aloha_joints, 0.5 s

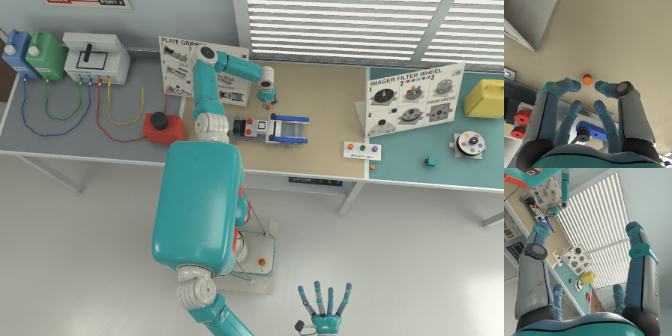R joints 40 42 9 97 128 -89 28, 419 -233 532, -10 99 -7, 92 12 36, 126, tips 0 -73 123, 72 0 123, 0 72 123, -72 0 123. L joints -42 77 5 101 -104 57 72, 166 620 69, 1 0 -100, 26 97 0, 31, tips 0 22 124, 23 0 123, 0 -22 123, -22 0 123. Torso joints 617. Base. Camera 290 -315 1814, -9 32 -94, 99 10 -6
[-0.733, 1.346, 0.096, 1.760, -1.811, 0.996, 1.251, 0.25, 0.000, 0.022, 0.124, 0.023, 0.000, 0.123, 0.000, -0.022, 0.123, -0.022, 0.000, 0.123, 0.705, 0.733, 0.156, 1.690, 2.241, -1.552, 0.492, 1.00, 0.000, -0.073, 0.123, 0.072, 0.000, 0.123, 0.000, 0.072, 0.123, -0.072, 0.000, 0.123, 0.617, 0.000, 0.000, 0.000]

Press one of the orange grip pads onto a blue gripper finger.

[-0.673, 1.315, 0.026, 1.728, -1.856, 0.986, 1.253, 0.27, 0.000, 0.023, 0.124, 0.023, 0.000, 0.123, 0.000, -0.024, 0.124, -0.023, 0.000, 0.123, 0.705, 0.733, 0.156, 1.689, 2.241, -1.552, 0.491, 1.00, 0.000, -0.073, 0.123, 0.072, 0.000, 0.123, 0.000, 0.072, 0.123, -0.072, 0.000, 0.123, 0.617, 0.000, 0.000, 0.000]
